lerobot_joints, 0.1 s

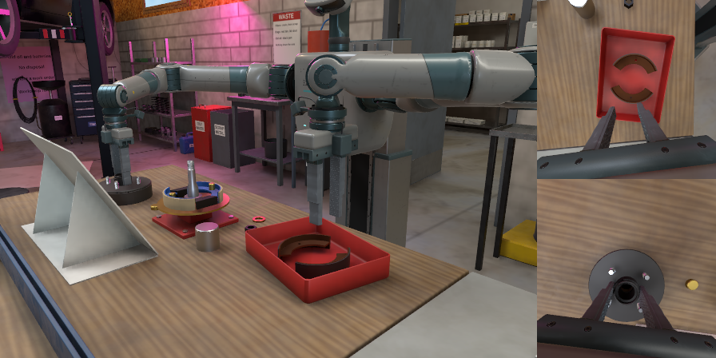R joints 95 55 -100 96 -88 84 -143, 622 -382 61, 0 0 -100, -6 100 0, 54. L joints 108 70 -102 120 -83 91 -35, 491 398 137, 0 0 -100, -99 -10 0, 47. Torso joints 642. Camera 1043 963 437, -57 -77 -28, -80 60 -2
{"right_j1.pos": 95.3, "right_j2.pos": 55.1, "right_j3.pos": -100.0, "right_j4.pos": 95.8, "right_j5.pos": -87.8, "right_j6.pos": 84.1, "right_j7.pos": -143.4, "right_grip.pos": 42, "left_j1.pos": 107.7, "left_j2.pos": 70.0, "left_j3.pos": -101.7, "left_j4.pos": 119.6, "left_j5.pos": -82.6, "left_j6.pos": 91.3, "left_j7.pos": -35.1, "left_grip.pos": 37, "t1.pos": 642.2}

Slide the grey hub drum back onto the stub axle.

{"right_j1.pos": 96.5, "right_j2.pos": 55.1, "right_j3.pos": -99.5, "right_j4.pos": 96.1, "right_j5.pos": -87.1, "right_j6.pos": 85.5, "right_j7.pos": -143.2, "right_grip.pos": 34, "left_j1.pos": 107.8, "left_j2.pos": 70.3, "left_j3.pos": -101.7, "left_j4.pos": 119.9, "left_j5.pos": -82.6, "left_j6.pos": 91.3, "left_j7.pos": -35.1, "left_grip.pos": 37, "t1.pos": 642.9}
